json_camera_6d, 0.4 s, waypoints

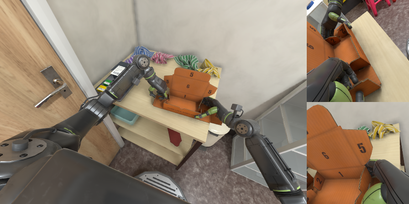R 236 25 621, -80 6 59, 37 -73 57, 96, tips 12 -15 121, 20 114 118, 4 110 124, -12 111 120, -26 106 101. L 22 -22 669, -8 60 80, -94 -31 14, 7, tips 17 -31 108, 18 -62 108, 6 -44 76, -10 -40 65, -21 -39 59. Base. Camera 1334, 0 -63 -78
{"right": {"position": [0.236, 0.025, 0.621], "rotation": [-0.466, -0.681, -0.564, 0.373, -0.730, 0.573], "gripper": 0.096, "thumb": [0.012, -0.015, 0.121], "index": [0.020, 0.114, 0.118], "middle": [0.004, 0.110, 0.124], "ring": [-0.012, 0.111, 0.120], "little": [-0.026, 0.106, 0.101]}, "left": {"position": [0.022, -0.022, 0.669], "rotation": [-0.326, 0.740, -0.588, -0.942, -0.306, 0.137], "gripper": 0.007, "thumb": [0.017, -0.031, 0.108], "index": [0.018, -0.062, 0.108], "middle": [0.006, -0.044, 0.076], "ring": [-0.010, -0.040, 0.065], "little": [-0.021, -0.039, 0.059]}, "base": [0.000, 0.000, 0.000]}

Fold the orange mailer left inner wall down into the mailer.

{"right": {"position": [0.234, 0.027, 0.623], "rotation": [-0.464, -0.688, -0.558, 0.374, -0.723, 0.581], "gripper": 0.096, "thumb": [0.012, -0.007, 0.123], "index": [0.021, 0.106, 0.122], "middle": [0.004, 0.098, 0.126], "ring": [-0.011, 0.108, 0.121], "little": [-0.028, 0.104, 0.102]}, "left": {"position": [0.022, -0.022, 0.669], "rotation": [-0.325, 0.739, -0.590, -0.942, -0.305, 0.137], "gripper": 0.005, "thumb": [0.017, -0.033, 0.106], "index": [0.017, -0.062, 0.108], "middle": [0.006, -0.044, 0.078], "ring": [-0.010, -0.041, 0.067], "little": [-0.021, -0.040, 0.060]}, "base": [0.000, 0.000, 0.000]}
